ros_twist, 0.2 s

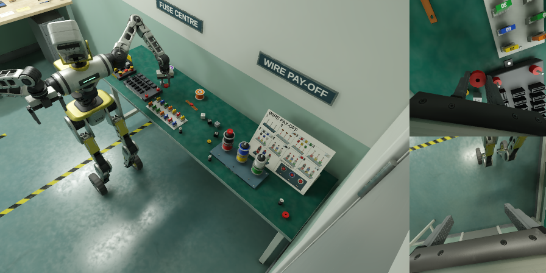R 297 -274 437, 0 0 -100, 0 100 0, 110. L 135 491 86, 1 0 -100, -56 -83 -1, 32. Base. Camera 1345 -415 1315, -43 48 -77, 71 70 4

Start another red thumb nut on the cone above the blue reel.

right_twist: {linear: {x: 0.000, y: 0.000, z: 0.000}, angular: {x: 0.00, y: 0.00, z: 0.00}}
right_gripper: {position: 0.110}
left_twist: {linear: {x: 0.119, y: -0.144, z: 0.152}, angular: {x: 0.02, y: 0.01, z: 0.71}}
left_gripper: {position: 0.022}
cmd_vel: {linear: {x: 0.000, y: 0.000}, angular: {z: 0.00}}
